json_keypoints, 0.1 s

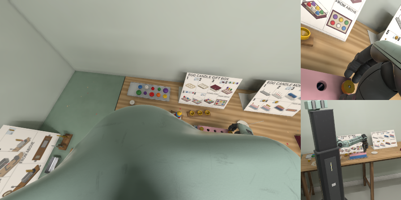R 58 -629 902, -1 0 -100, 70 -71 -1, 35, tips 19 29 149, 31 84 150, 8 83 150, -13 48 80. Base. Camera 90 -15 1684, 43 -10 -90, -23 -97 0
{"arm": {"points": [58.9, -628.8, 1021.7, 38.2, -609.6, 901.8, 76.9, -648.7, 901.5], "thumb": [19.3, 29.1, 148.6], "index": [31.2, 83.5, 150.2], "middle": [8.0, 83.0, 150.0], "ring": [-13.3, 48.3, 79.6]}, "base": [0.0, 0.0, 0.000]}

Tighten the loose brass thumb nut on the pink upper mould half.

{"arm": {"points": [57.6, -629.2, 1021.6, 35.7, -617.3, 901.6, 79.4, -640.6, 901.5], "thumb": [19.3, 32.7, 148.6], "index": [31.2, 78.5, 150.2], "middle": [8.0, 79.0, 150.0], "ring": [-13.3, 48.4, 79.0]}}
